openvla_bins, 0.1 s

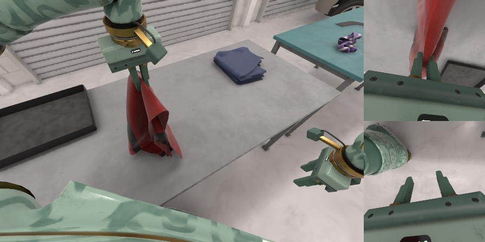R 369 165 432, -7 54 84, 71 -57 42, 50. L -103 -96 367, -5 50 86, -87 40 -28, 10. Base. Head 14 54. Camera 1379, 0 -58 -81

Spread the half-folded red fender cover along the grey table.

128 128 128 128 128 128 117 122 118 128 128 128 128 12 128 128 128 128 128
